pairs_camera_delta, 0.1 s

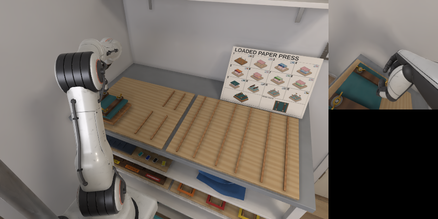R -360 -104 1089, 3 73 68, -89 -29 35, 14, tips 24 41 154, 25 92 157, 9 62 105, -14 57 94, -31 55 84. Base. Camera 742, -5 -75 -66

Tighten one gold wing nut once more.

position x=+13 y=-13 z=+20 rotation rx=-1.0 ry=-9.4 rz=-7.7 grip=+1 thumb thumb_x=+0 thumb_y=+0 thumb_z=+0 index index_x=+0 index_y=-1 index_z=+0 middle middle_x=+0 middle_y=+0 middle_z=+0 ring ring_x=+0 ring_y=+0 ring_z=+0 little little_x=+0 little_y=+0 little_z=+0 | base forward=+0 left=+0 turn_left=+0.0
